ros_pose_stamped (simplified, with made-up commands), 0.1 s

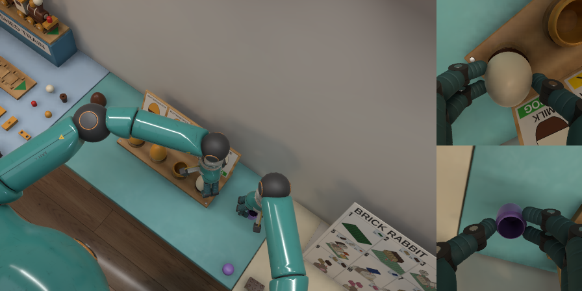R 527 -297 95, 5 2 -100, -40 92 0, 26, tips 0 -22 145, 12 21 147, -12 21 146. L 526 -129 66, 0 0 -100, 64 77 0, 43, tips 0 30 145, 12 -30 147, -12 -30 147. Base. Camera 102 -298 1216, 42 16 -89, 58 -80 13
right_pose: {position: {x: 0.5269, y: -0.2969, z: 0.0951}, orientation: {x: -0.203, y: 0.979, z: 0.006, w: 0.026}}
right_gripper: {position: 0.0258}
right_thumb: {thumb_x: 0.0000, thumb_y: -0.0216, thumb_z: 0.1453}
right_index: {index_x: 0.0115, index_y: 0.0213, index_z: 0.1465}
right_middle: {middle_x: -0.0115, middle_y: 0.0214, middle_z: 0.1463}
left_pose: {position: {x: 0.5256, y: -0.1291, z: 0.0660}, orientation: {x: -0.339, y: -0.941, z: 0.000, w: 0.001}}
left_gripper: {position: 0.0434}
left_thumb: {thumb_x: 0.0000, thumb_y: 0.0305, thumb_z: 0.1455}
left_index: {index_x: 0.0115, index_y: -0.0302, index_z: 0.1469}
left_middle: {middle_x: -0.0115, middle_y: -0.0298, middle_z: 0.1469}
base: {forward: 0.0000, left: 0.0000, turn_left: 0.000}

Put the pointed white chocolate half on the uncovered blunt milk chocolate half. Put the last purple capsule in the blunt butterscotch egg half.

right_pose: {position: {x: 0.5268, y: -0.2969, z: 0.0954}, orientation: {x: -0.203, y: 0.979, z: 0.006, w: 0.026}}
right_gripper: {position: 0.0110}
right_thumb: {thumb_x: 0.0000, thumb_y: -0.0128, thumb_z: 0.1424}
right_index: {index_x: 0.0115, index_y: 0.0149, index_z: 0.1449}
right_middle: {middle_x: -0.0115, middle_y: 0.0145, middle_z: 0.1444}
left_pose: {position: {x: 0.5247, y: -0.1293, z: 0.0540}, orientation: {x: -0.339, y: -0.941, z: 0.000, w: 0.001}}
left_gripper: {position: 0.0285}
left_thumb: {thumb_x: 0.0000, thumb_y: 0.0223, thumb_z: 0.1439}
left_index: {index_x: 0.0115, index_y: -0.0226, index_z: 0.1456}
left_middle: {middle_x: -0.0115, middle_y: -0.0223, middle_z: 0.1456}
base: {forward: -0.0001, left: 0.0000, turn_left: 0.000}
